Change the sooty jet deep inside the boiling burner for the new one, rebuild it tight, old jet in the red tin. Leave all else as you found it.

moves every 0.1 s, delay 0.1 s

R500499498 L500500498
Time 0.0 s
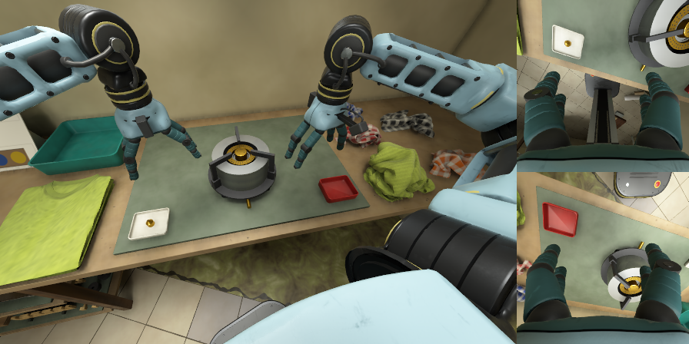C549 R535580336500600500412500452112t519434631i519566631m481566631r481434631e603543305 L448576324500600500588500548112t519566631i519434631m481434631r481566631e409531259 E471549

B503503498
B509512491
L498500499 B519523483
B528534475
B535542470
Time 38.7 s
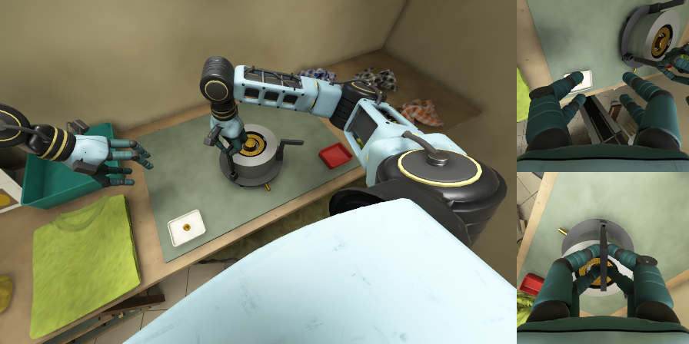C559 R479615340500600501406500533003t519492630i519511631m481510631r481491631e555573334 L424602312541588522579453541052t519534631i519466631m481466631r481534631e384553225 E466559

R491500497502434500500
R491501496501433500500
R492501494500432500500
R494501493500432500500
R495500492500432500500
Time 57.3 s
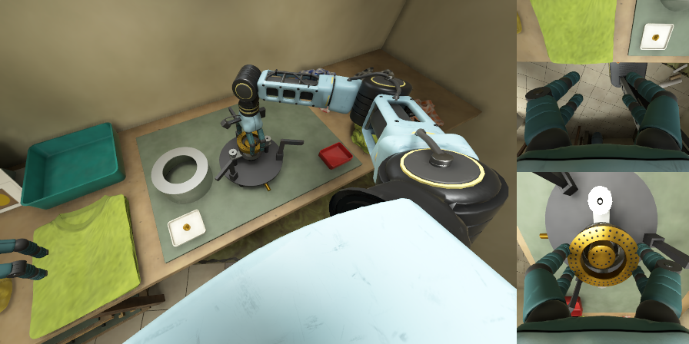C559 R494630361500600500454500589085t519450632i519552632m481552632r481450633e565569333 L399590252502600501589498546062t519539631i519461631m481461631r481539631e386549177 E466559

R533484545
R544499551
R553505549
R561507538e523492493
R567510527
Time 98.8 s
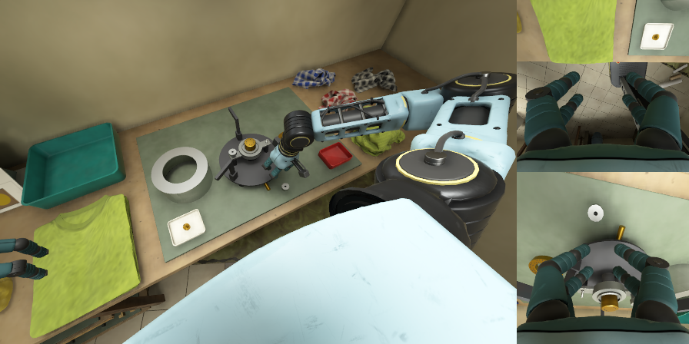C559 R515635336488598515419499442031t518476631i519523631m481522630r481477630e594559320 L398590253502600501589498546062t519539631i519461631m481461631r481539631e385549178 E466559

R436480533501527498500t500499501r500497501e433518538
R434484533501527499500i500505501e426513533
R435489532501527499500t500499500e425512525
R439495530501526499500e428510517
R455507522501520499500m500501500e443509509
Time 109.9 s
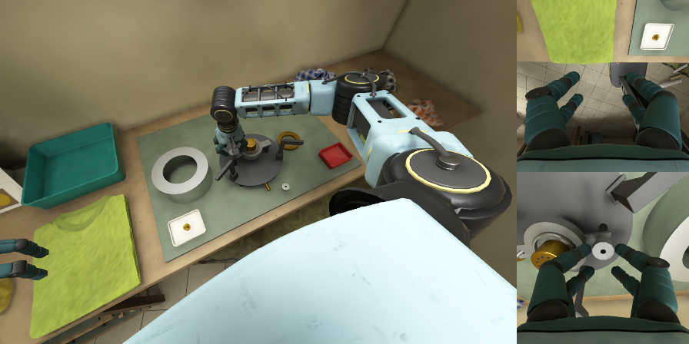C559 R477636356497598517403501477031t519477631i519524631m481521630r481479631e554569336 L399590252502600501589498546062t519539631i519461631m481461631r481539631e386549177 E466559

hold
hold
hold
hold
Rt500505500i500495500m500496500r500504500
hold
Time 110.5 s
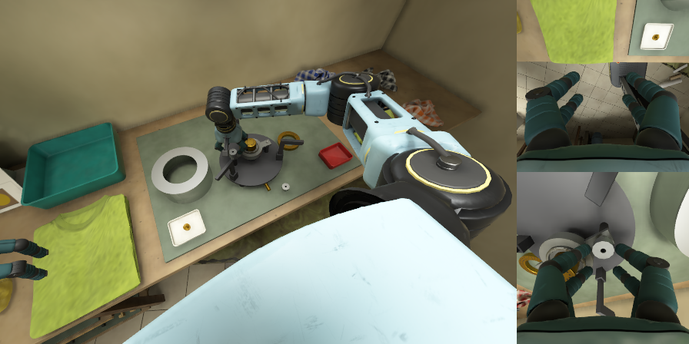C559 R478636356503598518400503501032t519476631i519524631m481523631r481477631e551569336 L399590252502600501589498546062t519539631i519461631m481461631r481539631e386549177 E466559

Rt500505500i500495500r500504500
Rt500501499i500499499m500501500r500501500
Rt500509497i500487496m500489497r500511497
Rt500516494i500475490m500478491r500522491
R500499499499496500500t500521491i500468484m500471486r500528485
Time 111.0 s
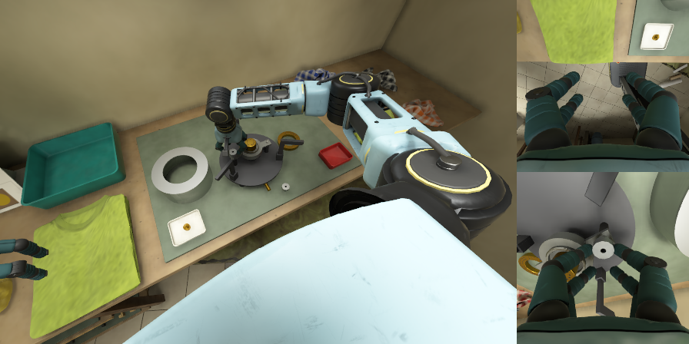C559 R478636356503598518400503501024t519481631i519520631m481515629r481485630e551569336 L399590252502600501589498546062t519539631i519461631m481461631r481539631e386549177 E466559

R498499498499476501500m500480489r500520489
R495499498498452503500t500520492i500470486m500487493r500513493
R493499496498434504500t500519493i500473488m500489495r500511495
R493499494498427505500t500518493i500474488m500490495r500510495
R494499492498425505500t500517494i500474489m500491496r500510496
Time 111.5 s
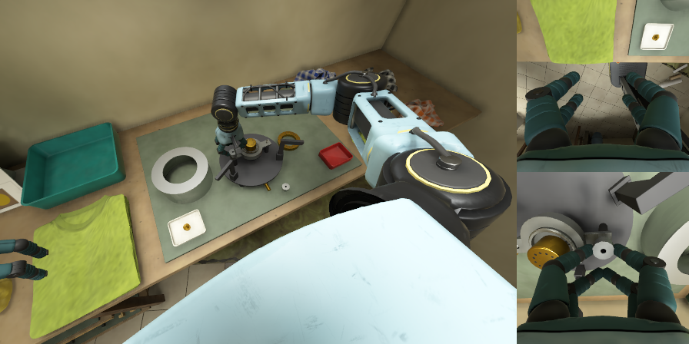C559 R475636356491599514413499450022t519482630i519520631m481506626r481494626e554569336 L399590252502600501589498546062t519539631i519461631m481461631r481539631e386549177 E466559

R496499491498424505500t500515494i500476490m500492496r500508496e509495500
R498498490498424505500t500514495i500477491m500493497r500507497
R500498490498424506500i500478491m500494497r500506497
R502498489497424506500t500513496i500479492m500495498r500505498
R504498490497432505500t500509497i500484494m500496498r500504498
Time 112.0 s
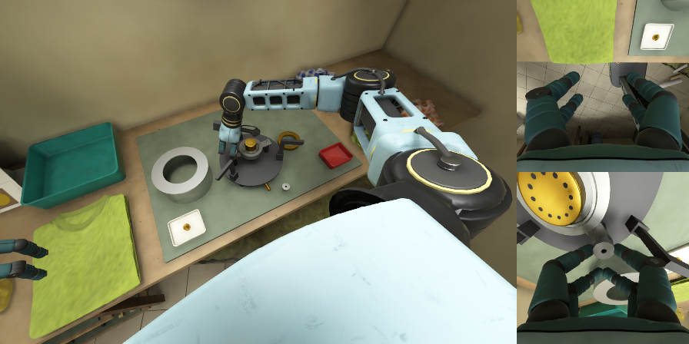C559 R473636352479598493505494400022t518482630i519520631m481506626r481494627e558567336 L399590252502600501589498546062t519539631i519461631m481461631r481539631e386549177 E466559

R503499495499473502500t500503499i500494498m500499499r500501499
R501500501500520499500t500499500i500501500m500501500r500499500e502498500
R501500506501555496500t500497500i500503500m500503500r500497500
R501500508502570495500t500496500i500505500m500504500r500496500
R502500508502575495500i500504500
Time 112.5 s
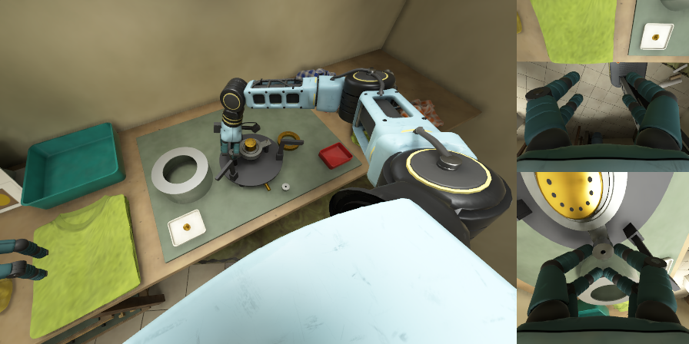C559 R473636352479597492508493401027t518479631i519522631m481508627r481492627e557568336 L399590252502600501589498546062t519539631i519461631m481461631r481539631e386549177 E466559

R503500508502576496500i500501500
R505500507502576496500m500508502r500492502e492501501
R507499506502576496500m500510503r500490503e486501502
R509499504503576495500m500510503r500490503e482502502
R509499503503572495500t500504501i500494500m500501503r500499503e480504501
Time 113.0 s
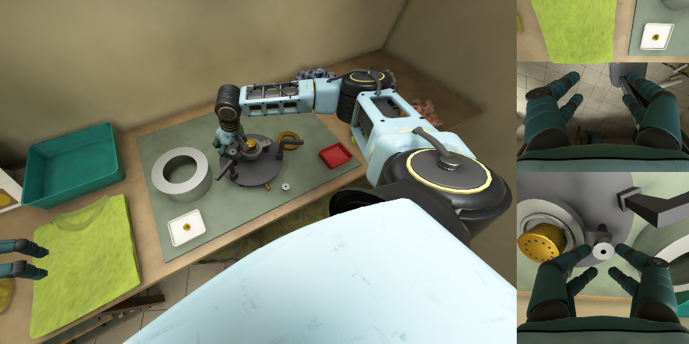C559 R475636356490599514415499447031t518477630i519525631m481517629r481483629e556568336 L399590252502600501589498546062t519539631i519461631m481461631r481539631e386549177 E466559

R507499501502552497500m500499502
Rt500504500i500494500m500497501
Ri500495498m500498499r500502499
R502499500500503500500t500508496i500486494m500489495r500511495
Rt500514494i500477490m500480491r500520491
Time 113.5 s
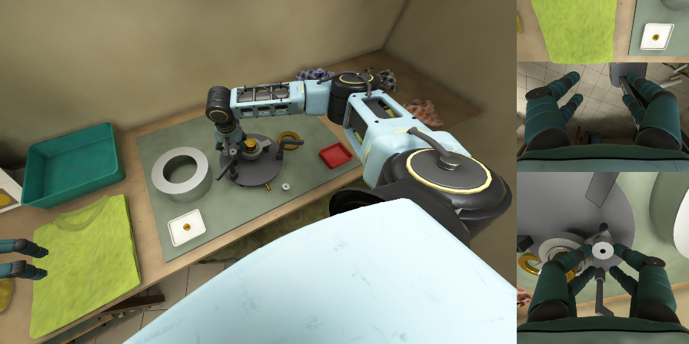C559 R478636356503598518400503500024t518480631i519520631m481517630r481484631e551569336 L399590252502600501589498546062t519539631i519461631m481461631r481539631e386549177 E466559

R500499499500496500500t500515494i500475489m500481491r500520490
R498499499499476502500t500516494i500473488m500485493r500515492
R495499498499452503500i500474488m500489494r500511494
R494499496498434504500t500515494i500476489m500490495r500510495
R493499494498427505500t500514494m500491495r500509495
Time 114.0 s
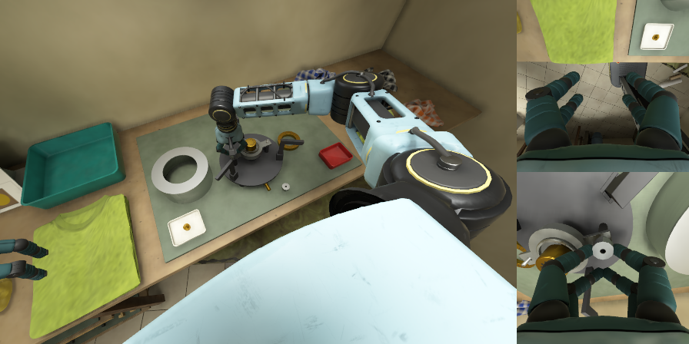C559 R476636356495598517405501469021t518482630i519519631m481506626r481495626e553569336 L399590252502600501589498546062t519539631i519461631m481461631r481539631e386549177 E466559

R495498493498425505500t500513495i500477490m500492496r500509496e512494500
R496498491498424505500
R498498490498424505500t500514495i500476489m500490495r500510495
R500498490498424506500i500475489
R502498490497424506500
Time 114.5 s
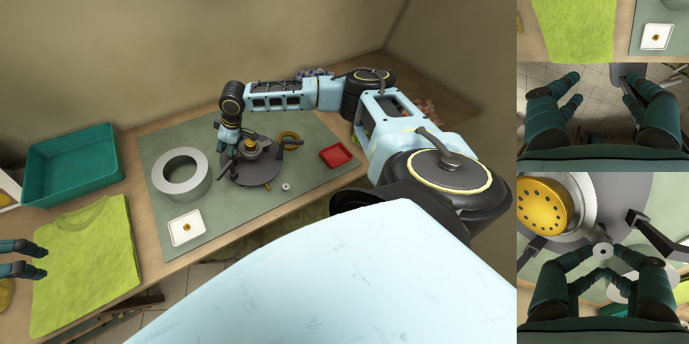C559 R473636353480598498483495402021t518482630i519519631m481506626r481494627e558567336 L399590252502600501589498546062t519539631i519461631m481461631r481539631e386549177 E466559

R503498491498432505500t500510496i500481492m500493496r500507496
R503498496499473502500t500503499i500493498m500498499r500503499e494499501
R501499502500519499500t500499500i500501500m500501500r500499500e503497500
R501499506501555496500t500497500i500503500m500503500r500497500
R501500508502571496500t500496500i500503499m500503500r500496500
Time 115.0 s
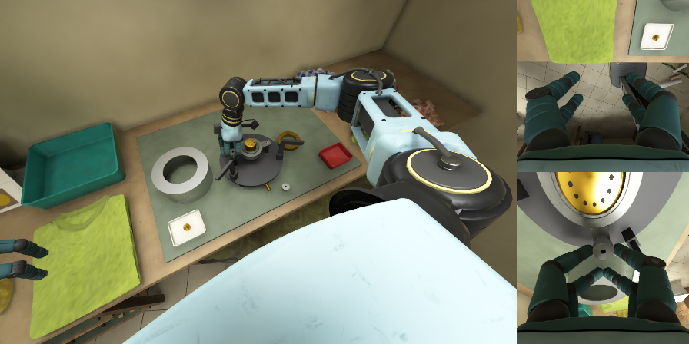C559 R474636351480597487528493404025t518480630i519521631m481507627r481493627e557568336 L399590252502600501589498546062t519539631i519461631m481461631r481539631e386549177 E466559

R502500508502575496500
R503500508502576496500t500499500i500501500m500502500e496499501
R505500507502576496500t500501500m500507502r500492502
R507499506502576495500t500500501m500510503r500490503
R508499504502576495500m500510503r500489503
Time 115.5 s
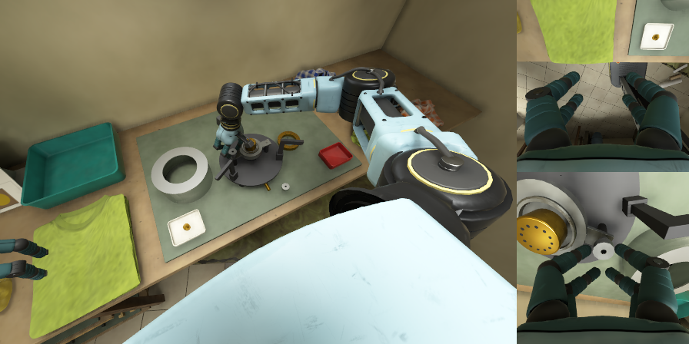C559 R475636355486598511429497430030t518478630i519524631m481513627r481487628e557567336 L399590252502600501589498546062t519539631i519461631m481461631r481539631e386549177 E466559

R509499502502572496500t501503501i500495500m500502503r500498503
R507499501502552497500m500499502
Rt500504500i500495500
R502500500501510499500t500503499i500493498m500496499r500504498
Rt500511496i500482493m500485494r500516493
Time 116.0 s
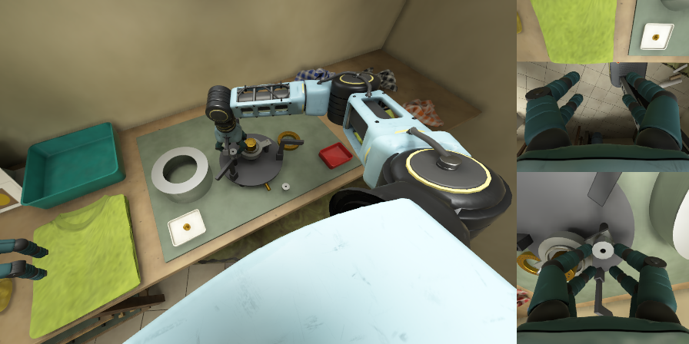C559 R478636356503598518400503500026t518479631i519521632m481517631r481483631e551569336 L399590252502600501589498546062t519539631i519461631m481461631r481539631e386549177 E466559

Rt500519492i500471486m500475487r500525487
R501499499500496501500t500517493i500474488m500481490r500520490
R498499498499476502500t500510497i500484494m500497499r500503499e506495501
R495499497498452503500t500507498i500488496m500502501r500498501
R493499496498434504500i500489496
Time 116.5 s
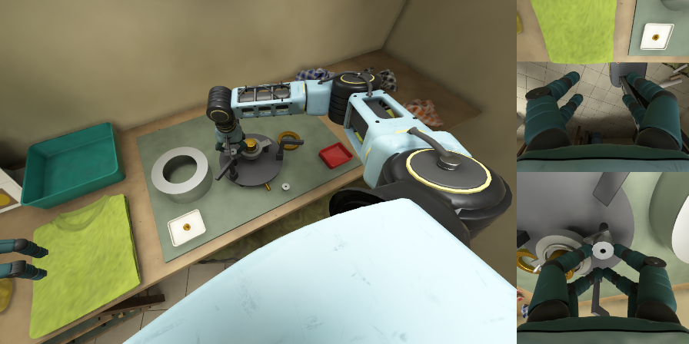C559 R477636356500598518401502487023t519481630i519520631m481506627r481494626e552569336 L399590252502600501589498546062t519539631i519461631m481461631r481539631e386549177 E466559

R493499494498427505500t500508497i500485495m500498499r500501499
R495499493498425505500t500510497i500483494m500495498r500505498
R496498491498424505500t500512496i500479492m500492496r500508497e508495500
R498498490498424505500t500514495i500476490m500490495r500511495
R500498490498424506500t500516494i500474488m500488493r500512494
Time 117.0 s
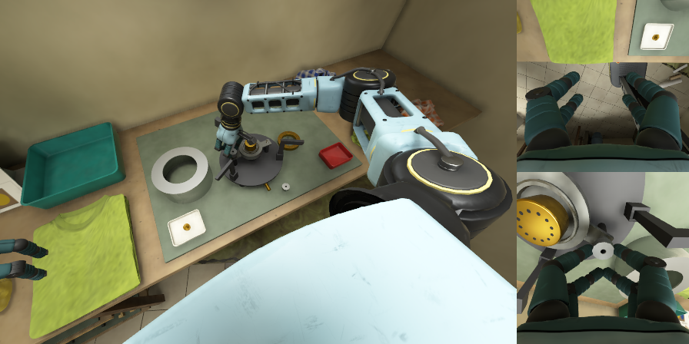C559 R474636354481598503462496408022t518481630i519520631m481506627r481494626e558567336 L399590252502600501589498546062t519539631i519461631m481461631r481539631e386549177 E466559

R502498490497424506500r500512493
R503498491497432505500t500512496i500480492m500491496r500508496
R503499496499473502500t500504499i500493498m500497499r500503499
R501499502500520499500t500499500i500501500m500501500r500499500e502498500
R501499506501555496500t500496500i500503500m500503500r500497500
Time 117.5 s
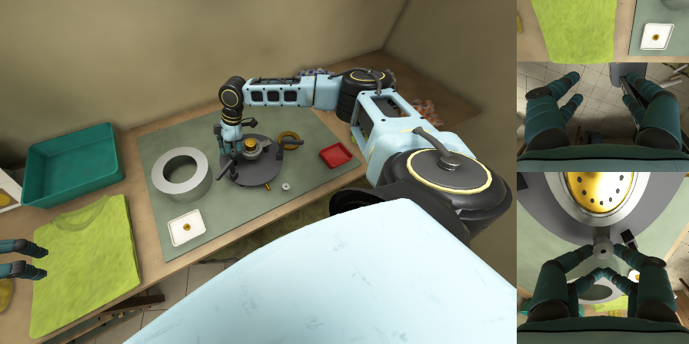C559 R474636350481597484542493409023t518481630i519520631m481507627r481494627e556568336 L399590252502600501589498546062t519539631i519461631m481461631r481539631e386549177 E466559

R501499508502570496500t500496500i500504500m500504500r500496500
R502500508502575496500
R503500508502576496500t500500501i500501500m500509502r500491502e496499501
R505500507502576496500t500500501m500510503r500489503
R506499506502576495500m500510503r500489503
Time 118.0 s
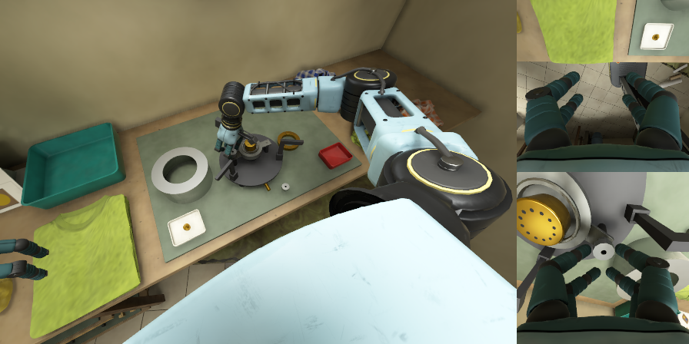C559 R474636354482598507446496416031t518477631i519524631m481514628r481487628e558567336 L399590252502600501589498546062t519539631i519461631m481461631r481539631e386549177 E466559

R508500504502576495500t500499500m500507502r500492502
R509499502502572496500m500505502r500495502
R507499501502552497500m500503501r500497501
hold
R502500499501510499500
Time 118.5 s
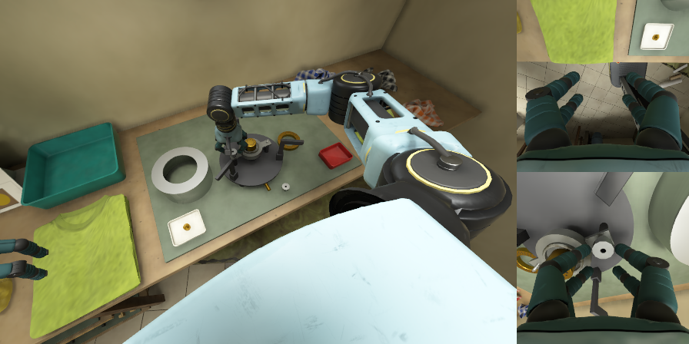C559 R477636356502598518400502496031t518476631i519524631m481523631r481477631e552569336 L399590252502600501589498546062t519539631i519461631m481461631r481539631e386549177 E466559

Rm500501500
hold
hold
Rt500505500i500495500m500495500r500504500
hold
Rt500505500i500495500m500495500r500504500
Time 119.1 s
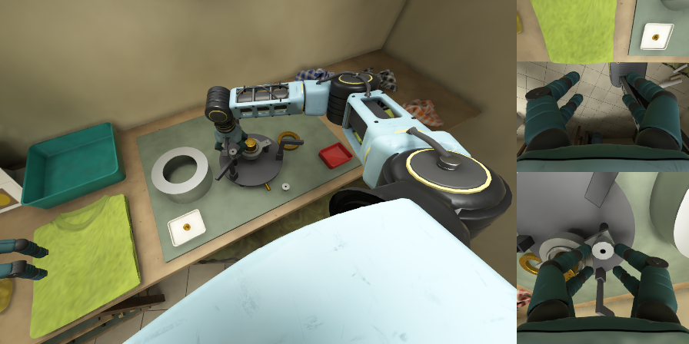C559 R477636356503598518400503501027t518479631i519522631m481522631r481478631e551569336 L399590252502600501589498546062t519539631i519461631m481461631r481539631e386549177 E466559

Rt500503499i500495499m500495499r500504499
Rt500511496i500482493m500485494r500515494
Rt500518492i500472486m500475487r500525488
R499499499500487501500t500520491i500469484m500475486r500525487e503496501
R497499499499464503500t501520492i500469485m500484492r500516492
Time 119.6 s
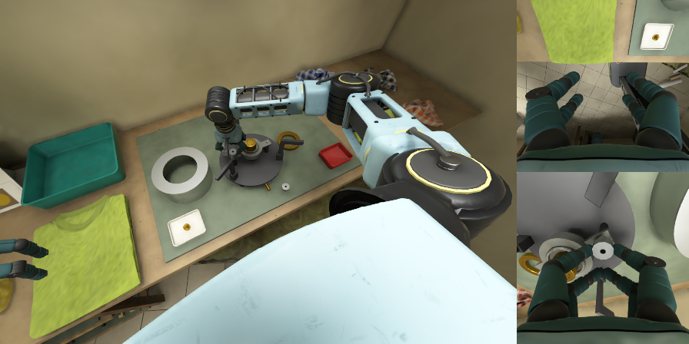C559 R477636356503598518400503500021t518482630i519519631m481505625r481494625e551569336 L399590252502600501589498546062t519539631i519461631m481461631r481539631e386549177 E466559

R494499497498442504500i500471486m500487493r500513493
R493499496498430505500t500518493i500472487m500488494r500512494
R494498494498426505500t500517494i500473488m500489495r500511495
R495498492498424505500t500516495i500474489m500490496r500510496e509495500
R497498491498424505500t500515495i500475489m500491496r500509496e505496500
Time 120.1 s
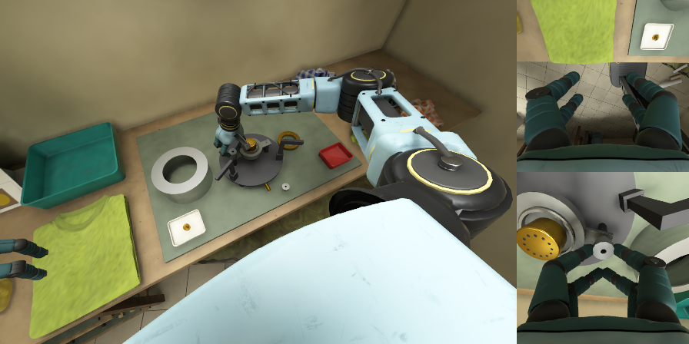C559 R474636355485598510434497425021t519483630i519520631m481505626r481494626e556567336 L399590252502600501589498546062t519539631i519461631m481461631r481539631e386549177 E466559

R498498490498424505500t500513495i500476490m500492496r500508496e501498500
R501498489498424505500t500511496i500479492m500495498r500505498e494500501
R503499489498424505500t500510497i500482493m500497499r500503499
R503499493498450504500t500505498i500490497m500499499r500501499
R502499499499497501500t500501500i500500499m500499500r500501500
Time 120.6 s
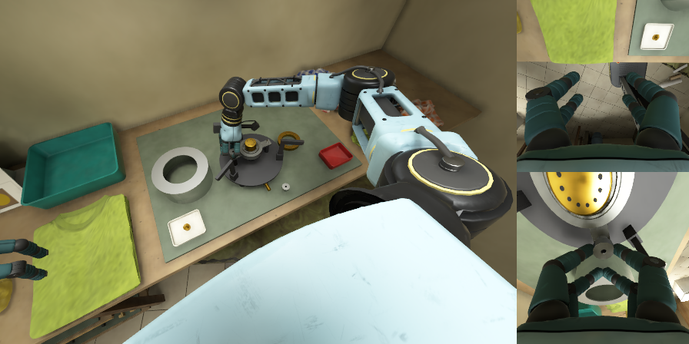C559 R474636351481597486536494407022t519482630i519520631m481506627r481493627e557567336 L399590252502600501589498546062t519539631i519461631m481461631r481539631e386549177 E466559

R501500504501540498500t500498500i500502500m500502500r500498500
R501500507502565496500t500496500i500504500m500504500r500496500
R501500507502574496500t500496500i500504500m500504500r500496500e504497500
R502500508502576496500e498497501
R504499508502576496500t500499500i500500499m500508502r500492502
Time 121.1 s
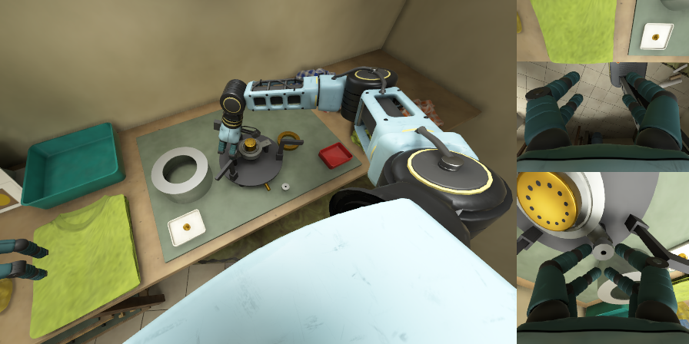C559 R473636353479598500476495403031t519477631i519525631m481510627r481489627e558567336 L399590252502600501589498546062t519539631i519461631m481461631r481539631e386549177 E466559

R506500507502576495500i500499500m500510503r500490503
R508499505502576495500i500499500m500510503r500490503
R509499503502576496500m500508502r500493502
R508499502502563497500t500504500i500495500m500499501r500502501
R505500501502540498500r500503501
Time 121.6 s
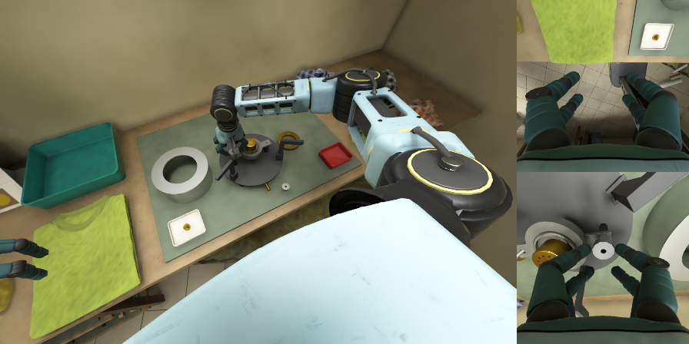C559 R477636356497599517403501477031t519477631i519524631m481521631r481479630e554568336 L399590252502600501589498546062t519539631i519461631m481461631r481539631e386549177 E466559

R503499500i500495500r500504501
Ri500494499m500496499r500504499e496497501
Rt500511496i500483493m500485494r500515493
Rt500518493i500472487m500475488r500525487
R499500499499487501500t500511496i500482493m500487495r500513495
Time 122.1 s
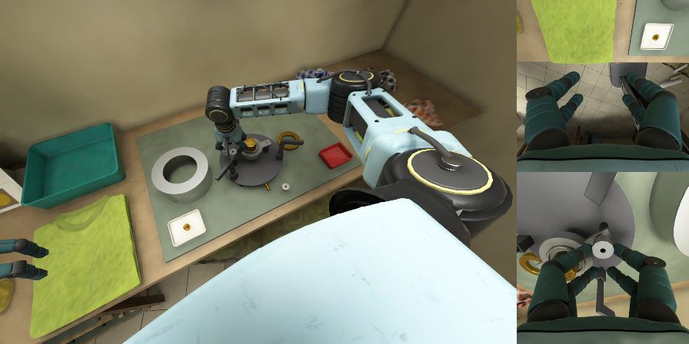C559 R478636356503598518400503501023t519480630i519520631m481510628r481490628e551568336 L399590252502600501589498546062t519539631i519461631m481461631r481539631e386549177 E466559

R496499498499463502500t500508497i500487495m500500501r500500501
R494499497498442504500t500507498i500488496r500499501
R493499495498429505500t500509497i500486495m500498499r500502499
R494499493498425505500t500511496i500483493m500495497r500505497
R495499492498424505500t500512496i500480492m500492496r500507496e510494500
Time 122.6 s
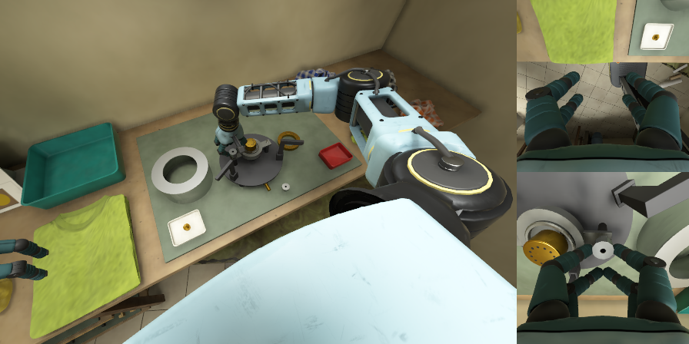C559 R475636355489599513419498441023t519481630i519520631m481507627r481493627e555567336 L399590252502600501589498546062t519539631i519461631m481461631r481539631e386549177 E466559

R497499491498424505500t500514495i500477490m500490495r500509495
R499498490498425505500t500516494i500473487m500487493r500512493
R501498490498425506500t500518493i500471485m500485491r500515492
R503498490498424506500t500517493
R504498493498450504500t500509497i500484494m500493496r500507496
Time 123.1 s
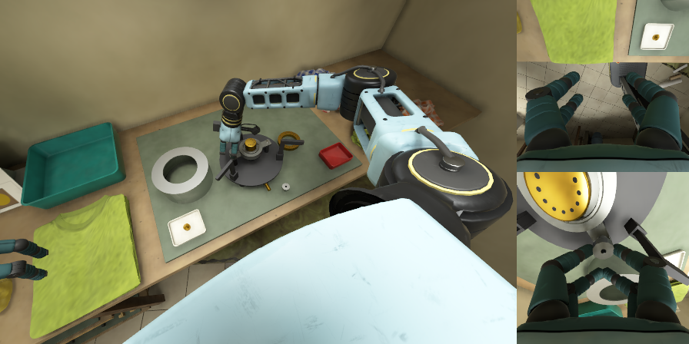C559 R473636351479597490515494401022t519482629i519520631m481505626r481494626e558566336 L399590252502600501589498546062t519539631i519461631m481461631r481539631e386549177 E466559

R502499499499496500500t500499500i500500501m500501500r500499500
R501499504501540497500t500497500i500502500m500502500r500497500e505497500
R501500507502565496500t500496500i500503499m500503500r500496500e507496500
R501500508502574496500i500503499e505496500
R503500508502575496500i500501500m500502500e498497501
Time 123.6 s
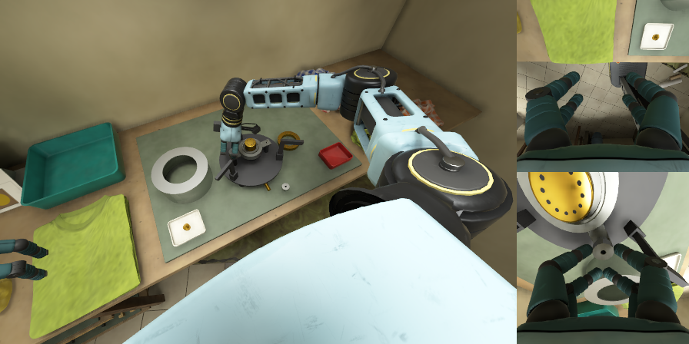C559 R473636352479598495498494400028t519478630i519522631m481508627r481491626e557566336 L399590252502600501589498546062t519539631i519461631m481461631r481539631e386549177 E466559

R504499508502576496500t500500501m500509502r500493502
R506499507502576496500m500512503r500490503
R508500505502576496500t500500501i500501500m500511503r500489504
R509500503502576495500t500499501m500508503r500492503
R508499502502563496500t500504501i500499500m500499502r500501502
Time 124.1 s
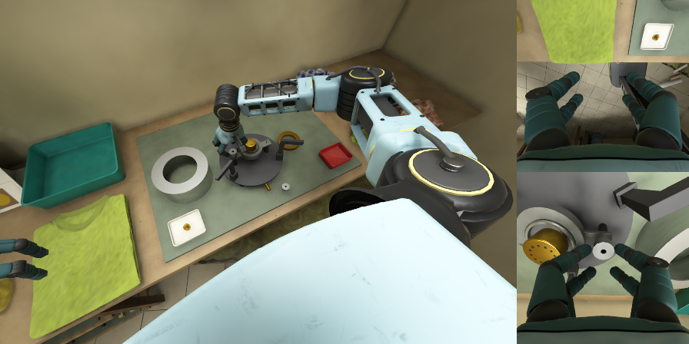C559 R476636356492599515410499456030t519477631i519524631m481520630r481481630e555566336 L399590252502600501589498546062t519539631i519461631m481461631r481539631e386549177 E466559

R505499501502540497500i500500501m500498501r500503501
R503499499501518499500t500505500i500500501m500496500
Rt500505498i500491498m500493498r500506498
Rt500512495i500480493m500483493r500516493
Rt500513495i500479492m500483493r500517493
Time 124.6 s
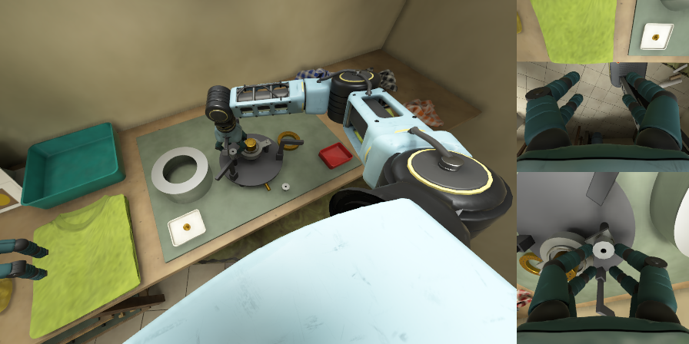C559 R478636356503598518400503501024t519481631i519521631m481515630r481485630e551568336 L399590252502600501589498546062t519539631i519461631m481461631r481539631e386549177 E466559

R499499499500487501500t500509496i500484494m500491496r500509496
R496499498499464502500t500509497i500485495m500498500r500502500e509493501
R494499497498442504500t500510496i500484494m500497499r500503499
R493499495498429505500t500511496i500482493m500495498r500506498
R493499493498425505500t500512496i500481493m500493497r500507497
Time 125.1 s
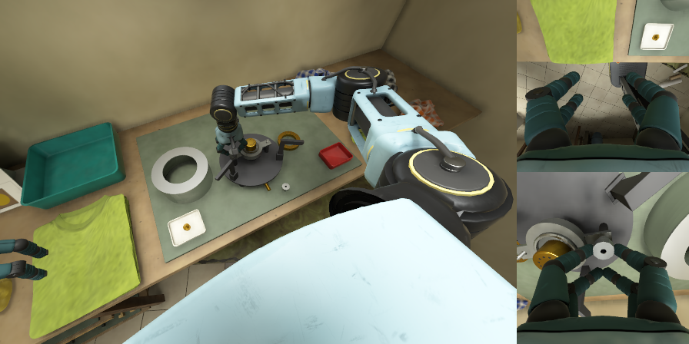C559 R476636356493599516409500459022t519482630i519520631m481506627r481493627e553567336 L399590252502600501589498546062t519539631i519461631m481461631r481539631e386549177 E466559

R495498492498424505500m500494497r500506497
R496498490498425505500t500511496i500482493r500505497
R498498490498425505500m500495498r500504498
R501498490498424505500t500510497i500483494m500496498e494500501
R503498490498424505500e490501501
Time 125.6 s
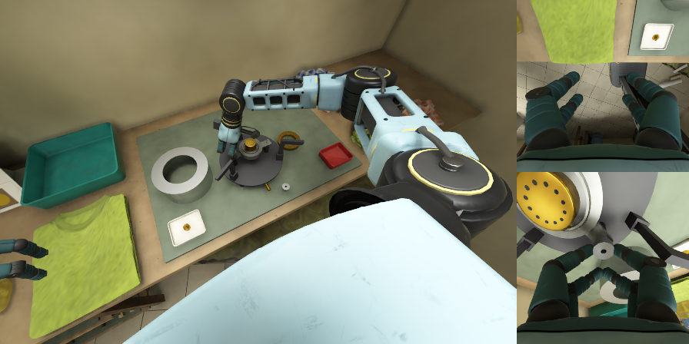C559 R473636352479598496494494400021t519482630i519520631m481506627r481494627e558566336 L399590252502600501589498546062t519539631i519461631m481461631r481539631e386549177 E466559

R503498493498450504500t500505498i500491497m500498499r500502499e492499501
R501499498499497501500t500500499i500500499m500499500r500500499e499499500
R500500504501540498500t500498500i500502500m500502500r500498500e505497500
R501500507502565496500t500496500i500504500m500504500r500496500
R502500508502573495500i500504500m500504500
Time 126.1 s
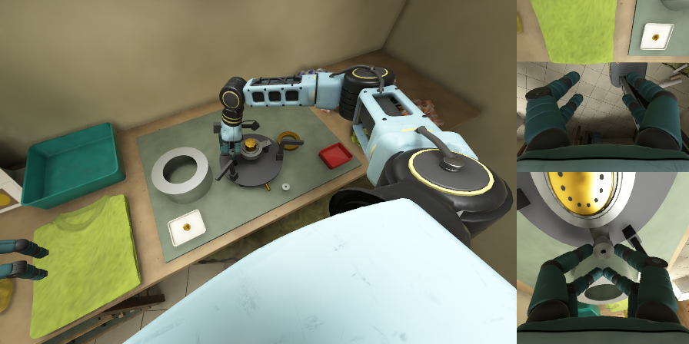C559 R473636351479597489519493402026t519480630i519522631m481507627r481492627e557566336 L399590252502600501589498546062t519539631i519461631m481461631r481539631e386549177 E466559

R503499508502575496500
R504500508502576496500i500499500m500509502r500492502
R506500507502576496500t500499501i500499500m500510503r500490503
R507499505502576495500m500510503r500490503e482501502
R509499503502576495500m500507502r500493502
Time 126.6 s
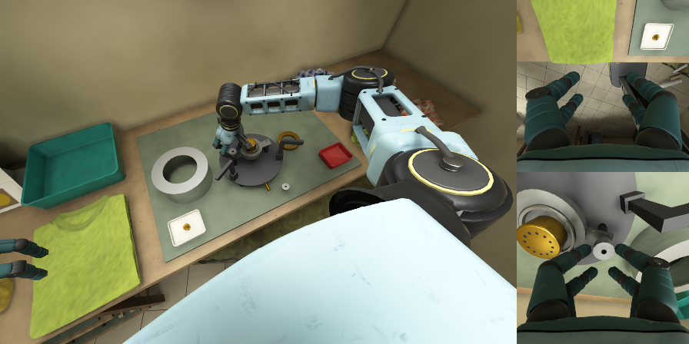C559 R475636355488598512422498438031t519477631i519524631m481517629r481483629e557566336 L399590252502600501589498546062t519539631i519461631m481461631r481539631e386549177 E466559

R508499502503563496500m500505501r500495501
R506499501502540498500m500503501r500497501
hold
hold
R501500499
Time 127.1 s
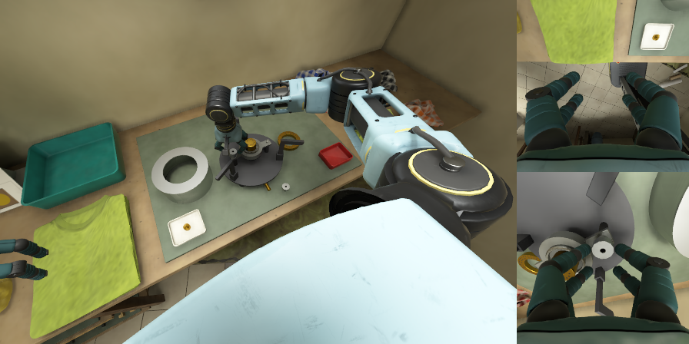C559 R478636356502598518400502500031t519476631i519524631m481523631r481477631e551567336 L399590252502600501589498546062t519539631i519461631m481461631r481539631e386549177 E466559

R501500499
Rt500505500i500496500m500495500r500504500
hold
Rt500505500i500496500m500495500r500504500
Rt500501500i500499500m500499500r500501500
Rt500508497i500488496m500489496r500511496
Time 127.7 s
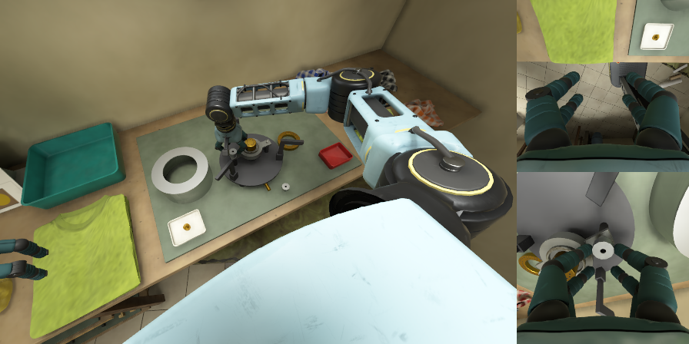C559 R478636356503598518400502501026t519480631i519522631m481519631r481480631e551567336 L399590252502600501589498546062t519539631i519461631m481461631r481539631e386549177 E466559

Rt500516493i500476490m500478490r500522490
R500500499500496500500t500521491i500468485m500472485r500528486
R498499499499476501500t500520491i500470485m500480489r500519490
R495499498499453503500t500520492i500470486m500485492r500514493
R493499496498435504500t500519492i500472487m500487493r500513494
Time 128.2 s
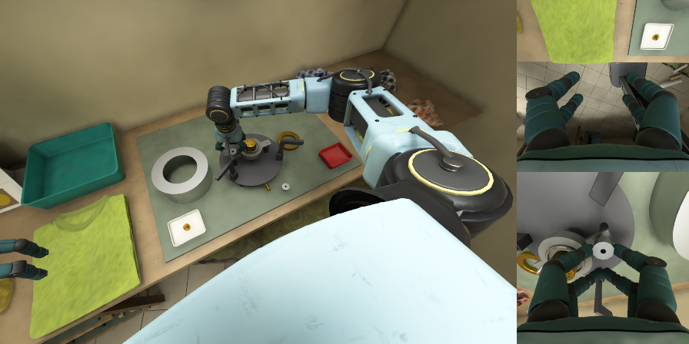C559 R477636356501598518400502494022t519482630i519520630m481505626r481494625e551567336 L399590252502600501589498546062t519539631i519461631m481461631r481539631e386549177 E466559

R493499494498427505500t500518493i500473488m500488494r500512494e515493500
R494499493498425505500t500517494i500474489m500489495r500511495
R496498491498424505500t500516494i500475489m500490495r500510495
R498498490498424505500i500476490r500509496
R500498490498424506500t500514495i500477491m500492496r500508497
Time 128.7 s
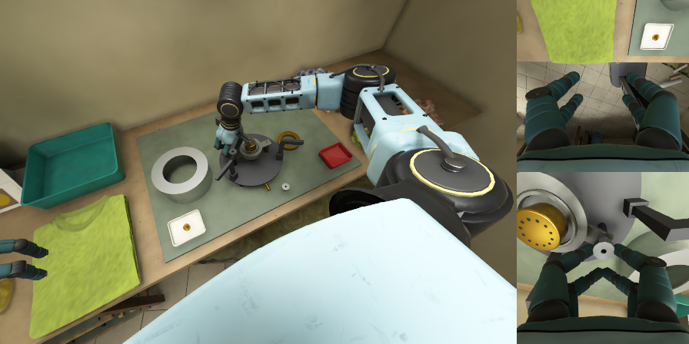C559 R474636354482598505452496412022t519482630i519520631m481505626r481494626e557565336 L399590252502600501589498546062t519539631i519461631m481461631r481539631e386549177 E466559

R502498489497424506500i500478491r500507497
R503498490498432505500t500510497i500483494m500495498r500505498
R503499495499472502500t500503499i500494498m500498499r500502499e494499501
R501499501500519499500t500499500i500501500m500501500r500499500
R501500506501555496500t500497500i500503500m500503500r500497500
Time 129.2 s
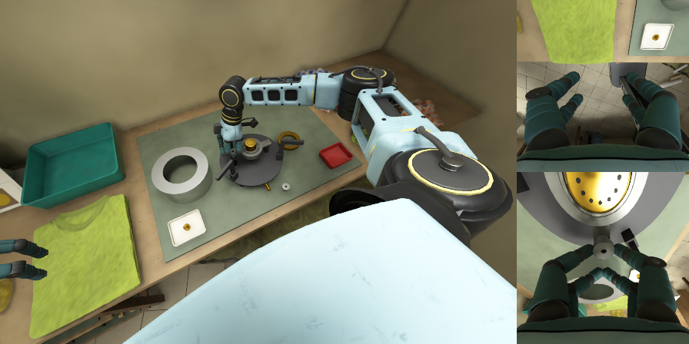C559 R474635350481597484544494410023t518482630i519521631m481506627r481494627e556566336 L399590252502600501589498546062t519539631i519461631m481461631r481539631e386549177 E466559

R501500508501571495500t500496500i500504500m500504500r500496500
R502500508502575495500
R503500508502576495500i500500499e496498501
R505500507503576496500i500499500m500509502r500492502e490498502
R507499506503576496500m500511503r500490503
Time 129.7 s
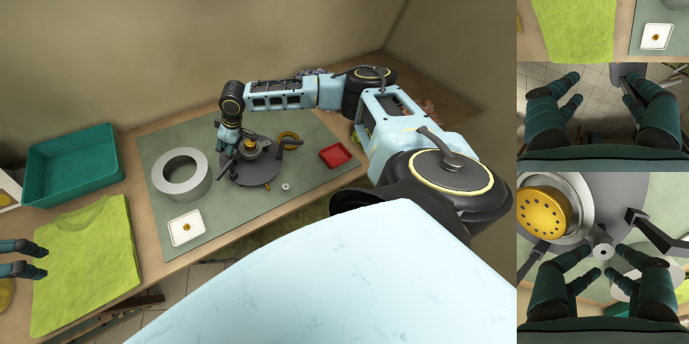C559 R474636354482598504456496410031t518477630i519524631m481510627r481489627e557566336 L399590252502600501589498546062t519539631i519461631m481461631r481539631e386549177 E466559

R509500504502576496500m500510503r500490503
R509499503502572496500t500504500i500495500m500501502r500499502
R507499501502552497500t500504501
R504499500501529498500i500495500m500497501r500503501
Rt500499500i500498499m500500501r500499500
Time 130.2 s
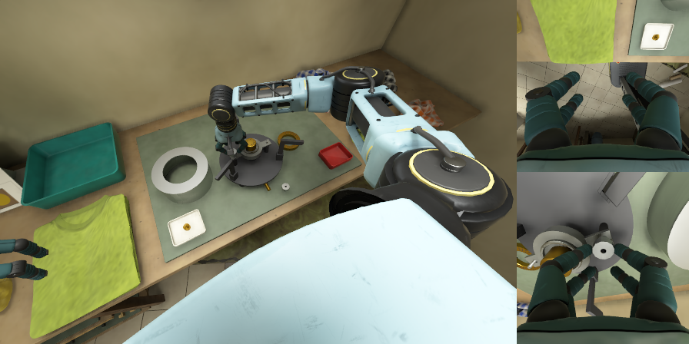C559 R477636356500598518400502492025t518480631i519521631m481518630r481482630e552567337 L399590252502600501589498546062t519539631i519461631m481461631r481539631e386549177 E466559

Rt500508497i500487495m500489496r500510496
Rt500516493i500476490m500478490r500521490
R501500500500496500500t500520491i500470485m500473485r500527486
R498499499500475502500m500482490r500519490
R495499498499452503500i500471486m500485492r500515492e513495500
